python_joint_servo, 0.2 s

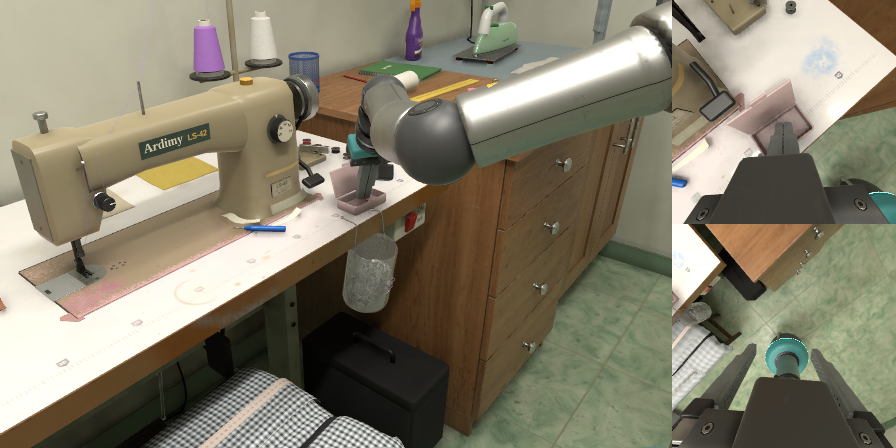R joints 112 7 -91 79 -69 95 -107, 396 61 322, 0 0 -100, 0 -100 0, 80. L joints 3 68 -7 90 62 -59 13, 429 479 71, 47 7 -88, 16 -99 1, 0. Torso joints 180. Camera -506 598 502, 88 -6 -47, -8 -100 -1
right.servo_j([1.953, 0.119, -1.596, 1.376, -1.202, 1.663, -1.873])
right.gripper.move(0.080)
left.servo_j([0.052, 1.191, -0.117, 1.571, 1.088, -1.031, 0.235])
left.gripper.move(0.000)
torso.move(0.180)

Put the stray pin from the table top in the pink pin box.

left.servo_j([0.052, 1.190, -0.117, 1.571, 1.086, -1.030, 0.236])
left.gripper.move(0.013)
